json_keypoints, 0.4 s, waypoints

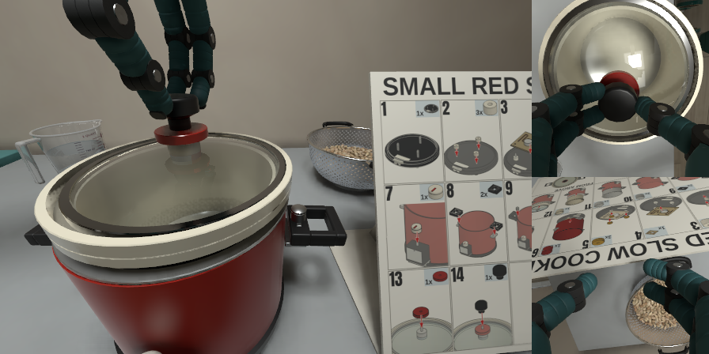R 436 -373 302, 0 0 -100, 11 99 0, 40, tips 0 -29 146, 12 28 147, -12 28 146. L 379 56 252, 0 0 -100, -98 20 0, 24, tips 0 21 144, 12 -21 146, -12 -21 146. Base. Head -4 29. Camera 198 -6 273, 87 -6 -48, -7 -100 0
{"right": {"points": [436.4, -372.4, 421.8, 433.1, -402.7, 301.9, 439.7, -342.7, 301.7], "thumb": [0.0, -29.4, 145.7], "index": [11.5, 28.0, 146.6], "middle": [-11.5, 28.2, 146.2]}, "left": {"points": [379.1, 55.6, 372.2, 357.5, 60.4, 252.2, 400.9, 51.7, 252.2], "thumb": [0.0, 20.7, 144.0], "index": [11.5, -20.8, 145.7], "middle": [-11.5, -20.7, 145.5]}, "base": [0.0, 0.0, 0.000], "head": [-0.069, 0.505]}

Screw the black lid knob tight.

{"right": {"points": [436.5, -372.7, 421.9, 433.3, -402.9, 302.0, 439.9, -342.9, 301.8], "thumb": [0.0, -29.0, 145.0], "index": [11.5, 27.6, 146.3], "middle": [-11.5, 28.3, 146.2]}, "left": {"points": [379.5, 54.2, 374.1, 354.0, 59.9, 254.2, 404.6, 48.8, 254.1], "thumb": [0.0, 24.9, 144.6], "index": [11.5, -24.7, 146.1], "middle": [-11.5, -24.8, 145.9]}, "base": [0.1, 0.0, 0.000]}
